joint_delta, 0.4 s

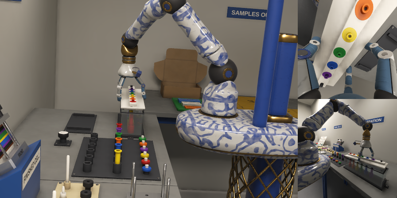R joints -11 37 -55 110 38 53 -62, 428 -220 136, -1 0 -100, 100 0 -1, 110, tips 0 -78 146, 45 32 149, -46 33 149. Torso joints 568. Base. Camera 450 1570 512, -7 -98 -21, -100 5 7

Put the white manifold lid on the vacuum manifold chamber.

R503517503504520490488485t499524503i500486500m504481499 B500500500
